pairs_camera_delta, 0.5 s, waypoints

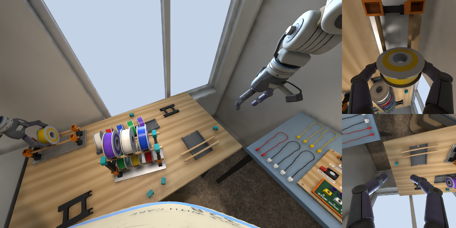R 284 -34 425, 1 53 85, -97 22 -13, 52, tips 0 -34 146, 0 34 147. L -628 112 578, 15 46 88, -42 -77 47, 84, tips 0 54 146, 0 -47 147. Base. Camera 1399, 0 -67 -74

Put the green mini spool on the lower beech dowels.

R: position x=+0 y=+0 z=+0 grip=+1 thumb thumb_x=+0 thumb_y=+0 thumb_z=+0 index index_x=+0 index_y=+0 index_z=+0 | L: position x=+8 y=-21 z=-29 rotation rx=-0.6 ry=-0.3 rz=+0.3 grip=+33 thumb thumb_x=+0 thumb_y=+13 thumb_z=+0 index index_x=+0 index_y=-19 index_z=+0 | base forward=+0 left=+0 turn_left=+0.0
